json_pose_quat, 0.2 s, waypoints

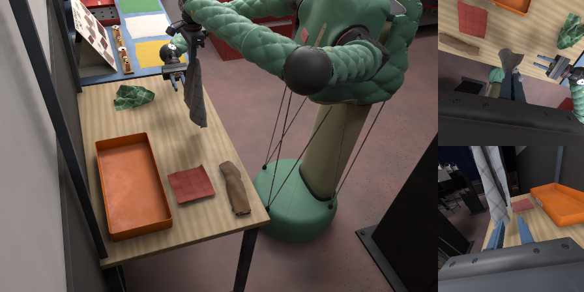R 673 -92 1018, 0 98 -18, 100 0 0, 28. L 658 43 1243, 0 0 -100, 10 -100 0, 3. Base. Camera 967 1176 2011, -25 -65 -72, -95 31 5
{"right": {"position": [0.673, -0.092, 1.018], "rotation": [0.454, -0.541, -0.544, -0.453], "gripper": 0.028}, "left": {"position": [0.658, 0.043, 1.243], "rotation": [0.001, 0.999, 0.048, -0.001], "gripper": 0.003}, "base": [0.000, 0.000, 0.000]}

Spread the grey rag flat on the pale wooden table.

{"right": {"position": [0.673, -0.090, 1.018], "rotation": [0.456, -0.542, -0.542, -0.453]}, "left": {"rotation": [0.000, 1.000, 0.011, -0.002], "gripper": 0.000}}
